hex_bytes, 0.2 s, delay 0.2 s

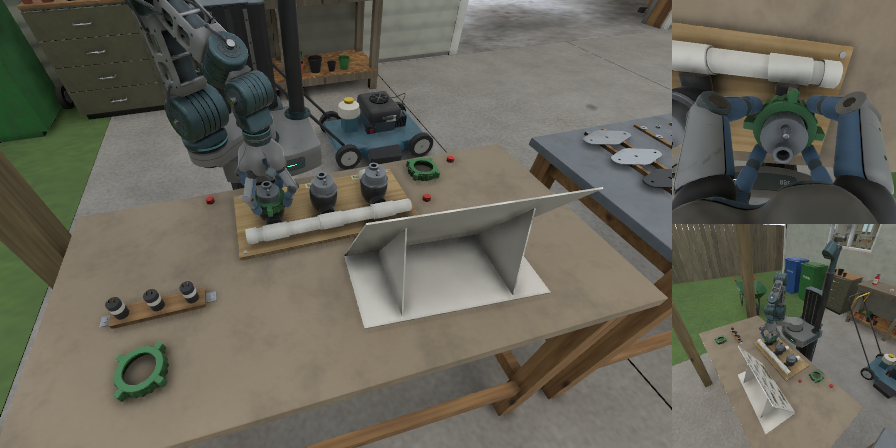R -173 560 644, -1 100 0, -92 0 39, 81, tips 0 -50 157, 52 0 158, 0 50 157, -48 0 157. Base. Camera 647, -1 72 70, 100 1 0

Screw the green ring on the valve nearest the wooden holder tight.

7FF80179B7F97FD63B7A58007A980D891800814806882814784800813800800800
